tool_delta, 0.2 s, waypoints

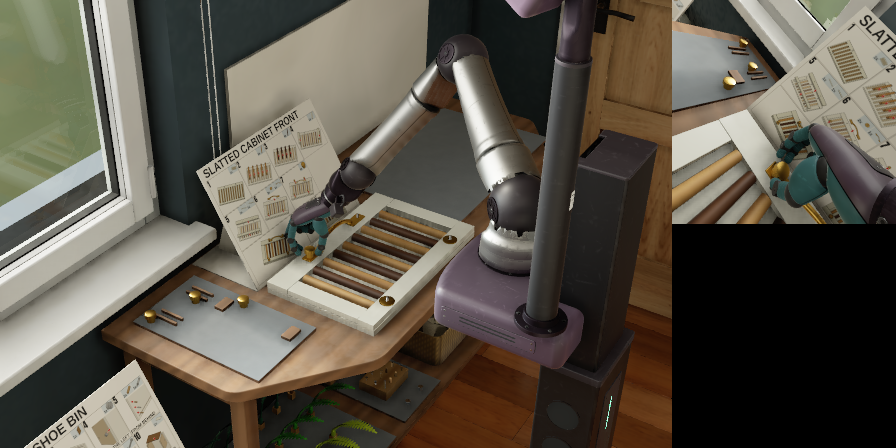R -75 1326 1904, 1 100 0, -98 1 20, 29, tips 15 25 124, 24 69 125, 6 69 125, -10 40 66, -22 39 60. Base. Camera 1382, -1 55 83, 100 1 0

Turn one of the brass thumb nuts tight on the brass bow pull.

R498499499499500429501t500499500i500500500m500501500r500500500l501500499 B500500500
